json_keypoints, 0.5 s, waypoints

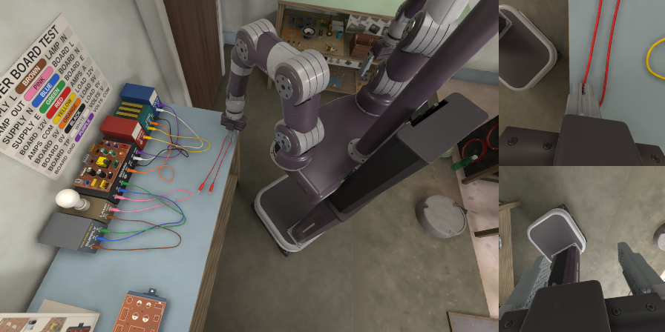R 189 -354 225, 0 0 -100, -35 -94 0, 94. L 332 243 28, -16 21 -96, 81 58 -1, 2. Base. Camera -148 513 872, 35 -27 -90, -56 -83 4
{"right": {"points": [189.4, -353.4, 345.3, 209.1, -300.3, 225.2, 169.4, -407.2, 225.5]}, "left": {"points": [351.5, 217.9, 143.9, 341.1, 249.9, 28.2, 322.9, 236.8, 28.4]}, "base": [0.0, 0.0, 0.000]}

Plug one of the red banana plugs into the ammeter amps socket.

{"right": {"points": [189.4, -353.6, 345.2, 209.2, -300.5, 225.0, 169.5, -407.4, 225.4]}, "left": {"points": [418.7, 187.4, 142.3, 406.6, 218.2, 26.5, 390.7, 206.0, 26.7]}, "base": [-0.1, 0.1, 0.000]}
